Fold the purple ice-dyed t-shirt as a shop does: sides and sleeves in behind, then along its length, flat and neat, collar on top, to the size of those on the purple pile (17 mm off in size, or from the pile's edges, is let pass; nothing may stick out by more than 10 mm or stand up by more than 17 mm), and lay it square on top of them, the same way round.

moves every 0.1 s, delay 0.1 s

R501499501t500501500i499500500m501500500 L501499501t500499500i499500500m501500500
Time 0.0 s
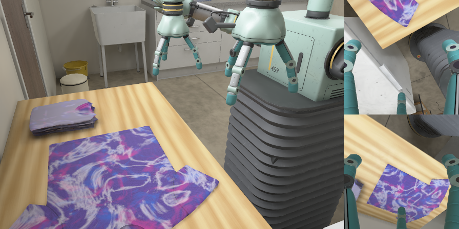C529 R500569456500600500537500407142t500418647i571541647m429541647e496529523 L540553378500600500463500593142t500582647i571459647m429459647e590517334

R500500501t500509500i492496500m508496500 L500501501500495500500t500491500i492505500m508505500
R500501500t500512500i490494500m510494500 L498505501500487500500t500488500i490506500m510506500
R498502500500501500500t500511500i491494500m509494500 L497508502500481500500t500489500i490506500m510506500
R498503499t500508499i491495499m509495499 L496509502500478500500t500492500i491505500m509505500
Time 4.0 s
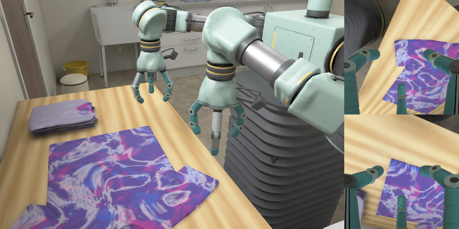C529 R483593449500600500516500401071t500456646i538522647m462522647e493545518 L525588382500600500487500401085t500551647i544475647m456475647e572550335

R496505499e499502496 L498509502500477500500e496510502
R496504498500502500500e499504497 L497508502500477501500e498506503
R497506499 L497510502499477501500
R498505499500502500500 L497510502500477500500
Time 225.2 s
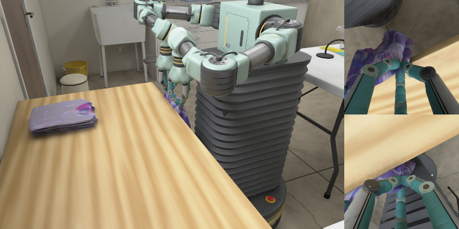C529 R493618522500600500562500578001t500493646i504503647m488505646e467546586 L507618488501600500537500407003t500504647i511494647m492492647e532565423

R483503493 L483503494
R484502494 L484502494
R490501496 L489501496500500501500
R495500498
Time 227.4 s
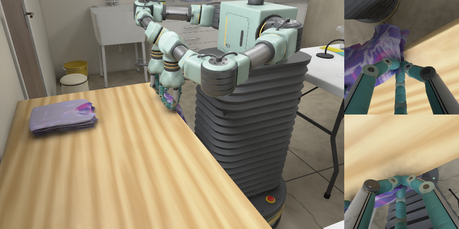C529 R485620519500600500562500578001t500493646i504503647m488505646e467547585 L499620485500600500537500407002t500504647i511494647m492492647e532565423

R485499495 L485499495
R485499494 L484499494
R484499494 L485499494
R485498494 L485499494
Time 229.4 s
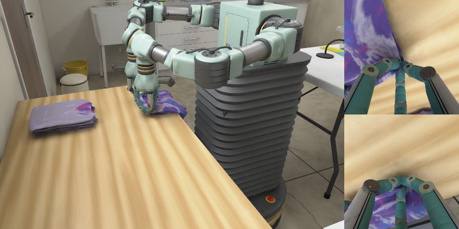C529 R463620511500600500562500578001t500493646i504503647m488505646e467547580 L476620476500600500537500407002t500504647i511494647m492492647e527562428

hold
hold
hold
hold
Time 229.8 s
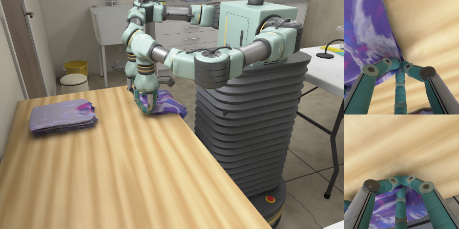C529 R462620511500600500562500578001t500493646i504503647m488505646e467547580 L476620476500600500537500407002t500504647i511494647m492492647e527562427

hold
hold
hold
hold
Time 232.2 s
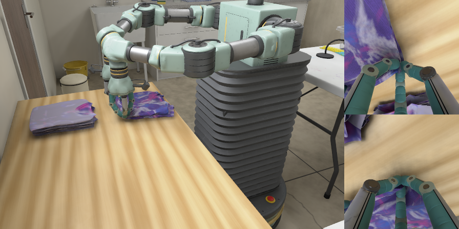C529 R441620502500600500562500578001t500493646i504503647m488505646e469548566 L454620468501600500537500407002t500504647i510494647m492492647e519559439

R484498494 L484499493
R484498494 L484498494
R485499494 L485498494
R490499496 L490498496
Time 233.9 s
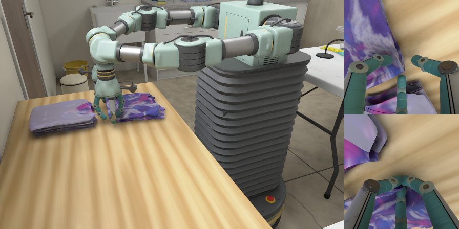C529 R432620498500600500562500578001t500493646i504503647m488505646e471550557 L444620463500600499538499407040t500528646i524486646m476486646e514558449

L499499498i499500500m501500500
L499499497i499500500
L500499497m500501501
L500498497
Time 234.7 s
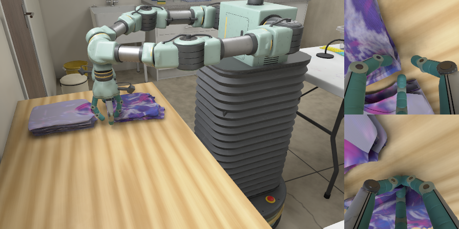C529 R432620498500600500562500578001t500493646i504503647m488505646e471550557 L443620461500600499537499407038t500527647i523486646m477487647e513558450

hold
hold
hold
L503499501
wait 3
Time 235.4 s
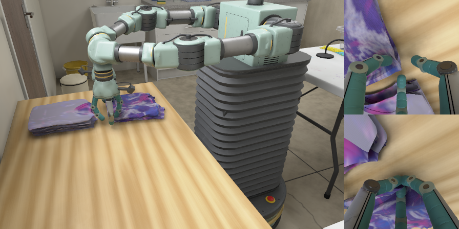C529 R432620498500600500562500578001t500493646i504503647m488505646e471550557 L443620461500600499537499407039t500527647i523486646m476486647e513558450

L500494500501501500500
L499489499
L499481500
L502475501
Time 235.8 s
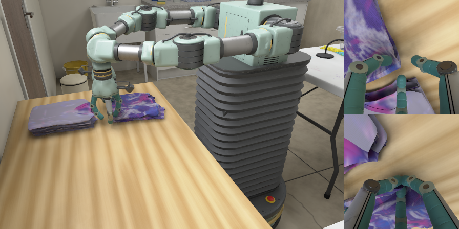C529 R432620498500600500562500578001t500493646i504503647m488505646e471550557 L442618461500600500537500407039t500527647i523486646m476486647e513557451

L510467503
L518463504
L528467507
L533475508
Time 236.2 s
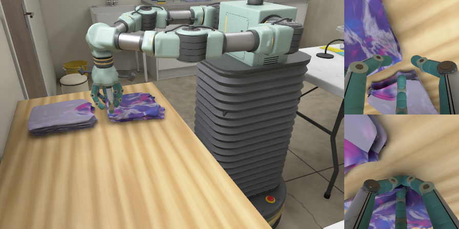C529 R432620498500600500562500578001t500493646i504503647m488505646e471550557 L445607462500600500537500407039t500527647i523486646m476486647e514551448

L537480510
L539482511
L540480512e517495475
L541479512e517496477
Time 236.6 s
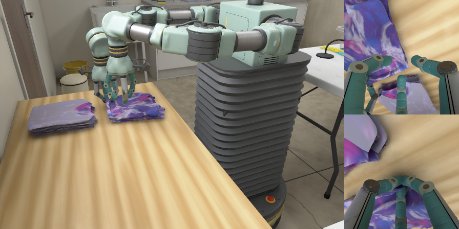C529 R432620498500600500562500578001t500493646i504503647m488505646e471550557 L458600465500600500537500407039t500527647i523486646m476486647e521546436

L541480512
L541480512
L539482512
L536482511
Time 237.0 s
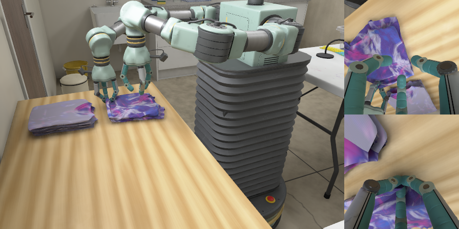C529 R432620498500600500562500578001t500493646i504503647m488505646e471550557 L472593469499600500537500407039t500527647i523486646m476486647e527544428

L531485509
L526487507
L516492505
L508496503
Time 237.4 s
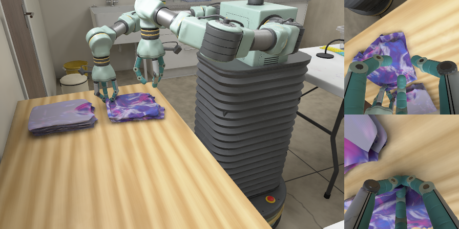C529 R432620498500600500562500578001t500493646i504503647m488505646e471550557 L482589472500600500537500407039t500527647i523486646m476486647e531542424

hold
hold
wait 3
L500498501
hold
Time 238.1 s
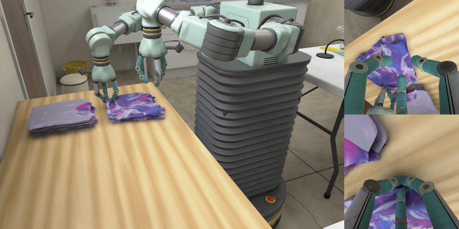C529 R432620498500600500562500578001t500493646i504503647m488505646e471550557 L483588473500600500537500407039t500527647i523486646m476486647e532542423

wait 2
R501498501t500519488i474484477
R500497501t500512492i482489484m519491487
Rt500497498i500499495m505499496
R500497500t500487501i513507499m495505500
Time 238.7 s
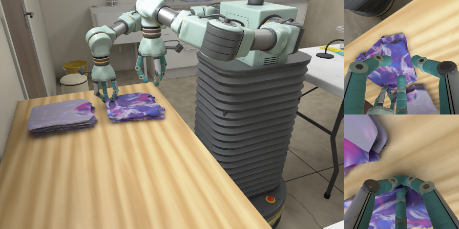C529 R432620498500600500562500578001t500493645i504503647m487505646e471550557 L483588473500600500537500407039t500527647i523486646m476486647e532541424

Rt500485502i516509501m494506501
R500497500t500486502i517510502m492506502
R500497501t500495500i508504501m496503501 L501499501
R500497501i502501500m499500500
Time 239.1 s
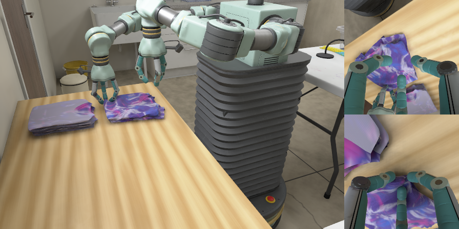C529 R432619498500600500562500578028t500477647i519511646m482511646e472550556 L483588473500600500537500407039t500527647i523486646m476486647e532541424

Rt500502500i499499500
Ri498499500
Rt500504499i495497498m505497498
Rt500509496i489494495m512493495
Rt500510496i487493494m514492494
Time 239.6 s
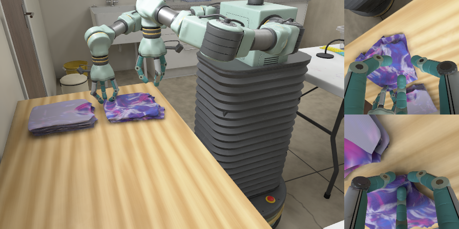C529 R431619498500600500562500578023t500480646i517509645m484509646e472550556 L483588473500600500537500407039t500527647i523486646m476486647e532541424

Rt500505498i493496497m508496497
Rt500500501i500500501m501500501
R502498502m497501502
Rt500498502i504502503m496502503
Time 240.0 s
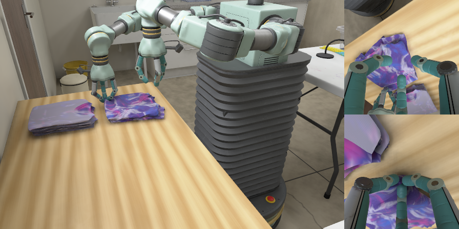C529 R431619498500600500562500578007t500486644i509505642m492505643e472550556 L483588473500600500537500407039t500527647i523486646m476486647e532541424

hold
R502499502i503502502
hold
Rm499501501
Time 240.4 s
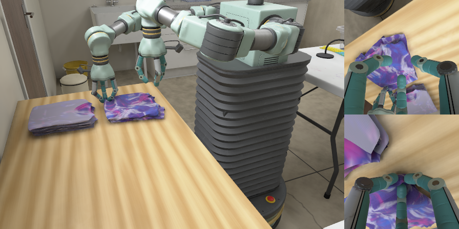C529 R431619498500600500562500578013t500484646i513507645m489507645e472550556 L483588473500600500537500407039t500527647i523486646m476486647e532541424

hold
R501495501t500499501i501501501m498501501
R502490501
R502482501m499500500
R502474501t500496500i504502500m495503500
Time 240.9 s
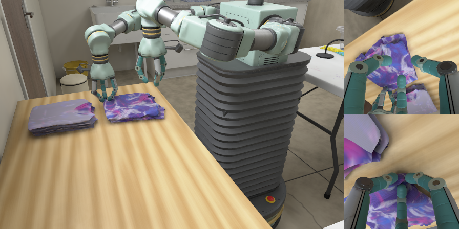C529 R432617498500600500562500578016t500483647i514508646m487508646e471549556 L483588473500600500537500407039t500527647i523486646m476486647e532541424

R505468503t500496500i505502500m494503500
R511466505500502500500
R519471509500504500500
R525479511500506500500t500499500
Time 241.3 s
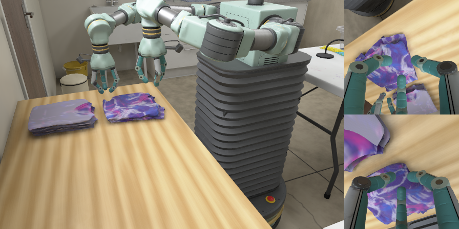C529 R433607499500600500563500578026t500479647i518510646m482510646e472543558 L483588473500600500537500407039t500527647i523486646m476486647e532541424

R529487513500507500500
R532491513500507499500
R534492514500508499500
R536491515500508499500
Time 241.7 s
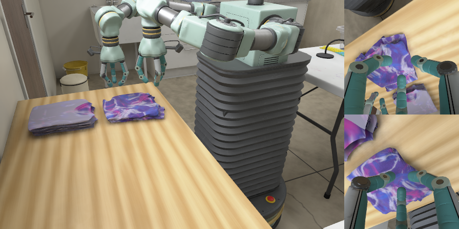C529 R443602503500600500569500572027t500479647i519510646m481511646e470537567 L483588473500600500537500407039t500527647i523486646m476486647e532541424

R537491515500509500500
R537490515500509500500
R536491515500509500500
R535491515500508499500
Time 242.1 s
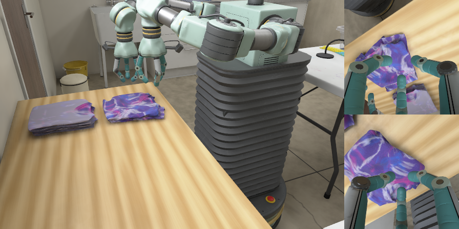C529 R456600508499600500577501564027t500479647i519510646m481511646e469534577 L483588473500600500537500407039t500527647i523486646m476486647e532541424

R534492514500508499500
R532492513501507499500
R529493512501507499500
R525493510500506499500
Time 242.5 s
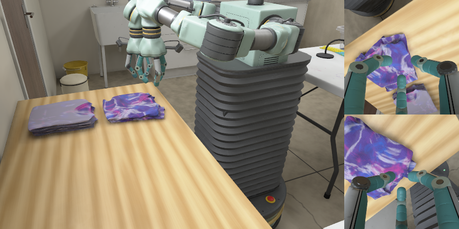C529 R467597513500600500582500557027t500479647i519510646m481511646e469532583 L483588473500600500537500407039t500527647i523486646m476486647e532541424

R519495508
R510497505500502500500
R504498502
hold
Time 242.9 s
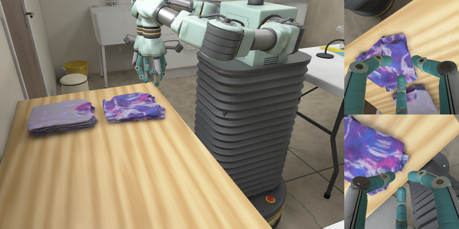C529 R473596515500600500585500553027t500479647i519510646m481511646e469532586 L483588473500600500537500407039t500527647i523486646m476486647e532541424

hold
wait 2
R501499499
hold
hold
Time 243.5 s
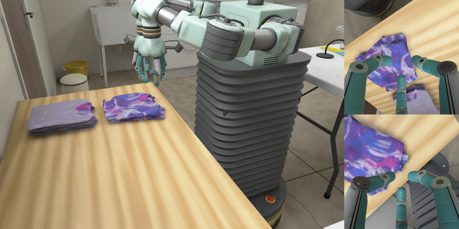C529 R473596515500600500585500553027t500479647i519510646m481511646e469532585 L483588473500600500537500407039t500527647i523486646m476486647e532541424

hold
hold
R499501502500508500500t500499500i501501500m499501500
R498503504500517500500
R496508505500523500500t500499500
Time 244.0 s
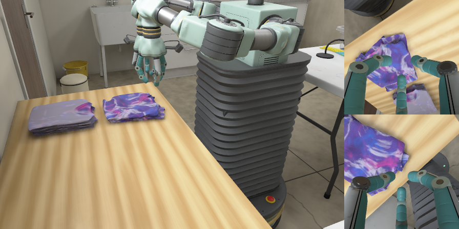C529 R473596515500600500586500551027t500478647i519511646m481511646e469532585 L483588473500600500537500407039t500527647i523486646m476486647e532541424

R496512504500523500500
R496517504500522500500
R497521504500521500500
R497523504500520501500
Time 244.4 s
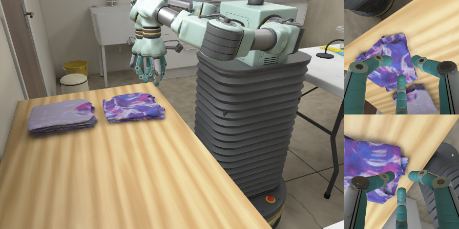C529 R471600516501600500597499526029t500478647i520511646m480511646e468536586 L483588473500600500537500407039t500527647i523486646m476486647e532541424

R498525504500518501500
R498524503499516501500
R498524503499514500500
R499520502500512500500
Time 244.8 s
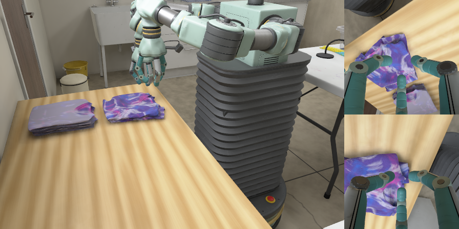C529 R470609518500600500600500503029t500478647i520511646m480511646e467542587 L483588473500600500537500407039t500527647i523486646m476486647e532541424

R499517502500510500500
R500512501500507500500
R500509501
R500508500500502500500
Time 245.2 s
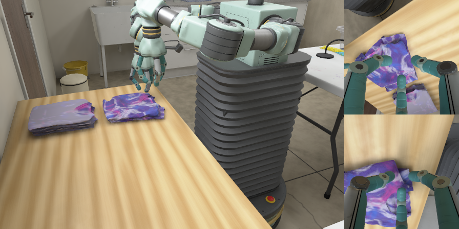C529 R469616518500600500600500490029t500478647i520511646m480511646e466548588 L483588473500600500537500407039t500527647i523486646m476486647e532541424

R501510500
R501511500
R502510501
hold
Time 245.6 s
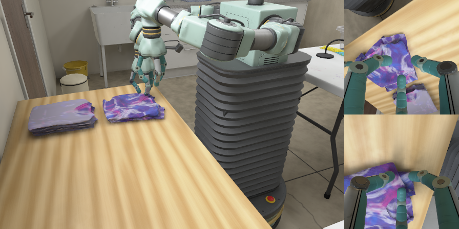C529 R469620518500600500599500488029t500478647i520511646m480511646e466550588 L483588473500600500537500407039t500527647i523486646m476486647e532541424

hold
hold
hold
R500499500
hold
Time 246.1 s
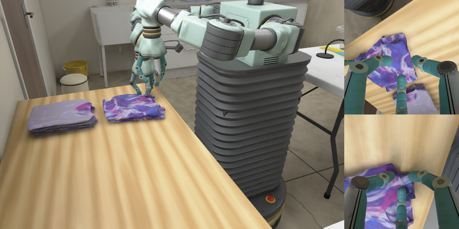C529 R469621518500600500599500488029t500478647i520511646m480511646e466551588 L483588473500600500537500407039t500527647i523486646m476486647e532541424

R501500500
R501501500
R501502500
R501502501
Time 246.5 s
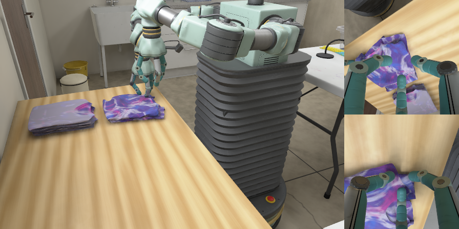C529 R469622518500600500599500488029t500478647i520511646m481511646e466552588 L483588473500600500537500407039t500527647i523486646m476486647e532541424

R501502501
Rm499500501
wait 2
Rt500499500
R501501501
hold
Rm498500501
hold
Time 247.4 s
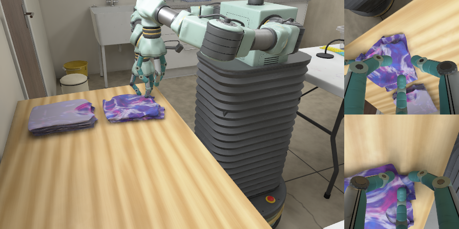C529 R469622518500600499599500489029t500477646i520511646m481511646e466552588 L483588473500600500537500407039t500527647i523486646m476486647e532541424

hold
Rt500504501i496498501m503498501
R500501500t500504500i496498500
Rt500505500i496498500m504498500
Rt500506500i495497500m505497500
R501501501
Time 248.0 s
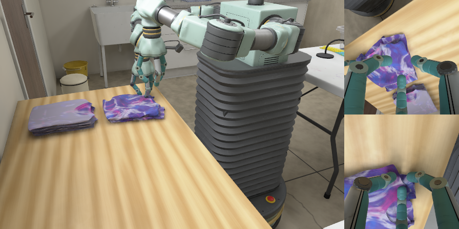C529 R469622518500600499599500489022t500481647i516509647m484510647e466552588 L483588473500600500537500407039t500527647i523486646m476486647e532541424

Rt500505500i496498500m504497500
Rt500506500i495497500m500499500
Rt500506500i495497500
Rt500506499i495497499
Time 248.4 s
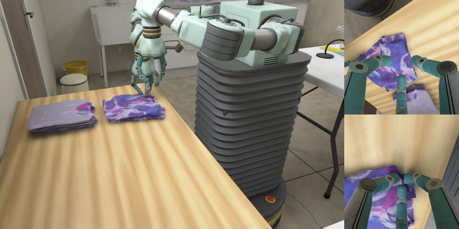C529 R469622518500600499599500489013t500487647i512506647m485509647e466552588 L483588473500600500537500407039t500527647i523486646m476486647e532541424

Rt500507499i494497499
Rt500507499i494497500
Rt500506500i495498500
Rt500506500i494497500
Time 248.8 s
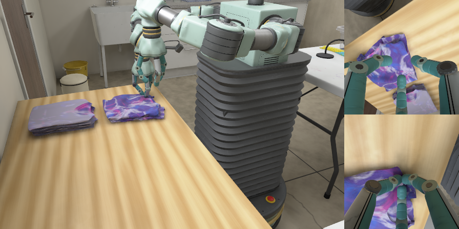C529 R469622518500600499599500488006t500493647i507504648m485509647e466552588 L483588473500600500537500407039t500527647i523486646m476486647e532541424

Rt500503499i496498498m501499499
Rt500510494i487492492m512493495
Rt500519488i477486482m522487487
Rt500524484i471482475m527484482
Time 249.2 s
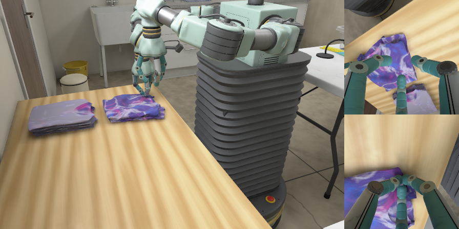C529 R469622518500600500599500488001t500495647i505504648m488507646e466552588 L483588473500600500537500407039t500527647i523486646m476486647e532541424

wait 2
R501501500
hold
R501501499
hold
R500501499
hold
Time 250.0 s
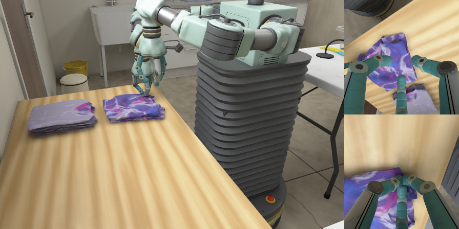C529 R469622518500600500599500488000t500496647i505504648m489507645e466552587 L483588473500600500537500407039t500527647i523486646m476486647e532541424

R500501499
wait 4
R500500500
hold
R500501500
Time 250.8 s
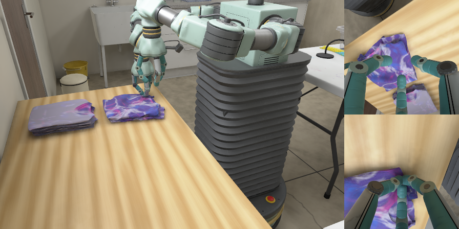C529 R468622517500600500599500488000t500496647i505504648m489507645e466552587 L483588473500600500537500407039t500527647i523486646m476486647e532541424

R501501500
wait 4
R501496500
R501493501
R501489501
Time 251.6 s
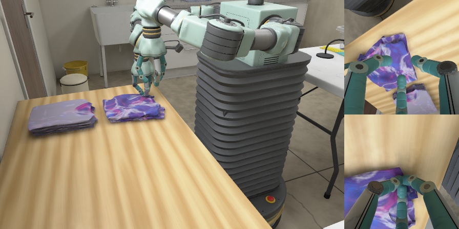C529 R468622517500600500599500488000t500496647i505504648m489507645e466552587 L483588473500600500537500407039t500527647i523486646m476486647e532541424

R501486501
R501483500
R501482500
R501482500
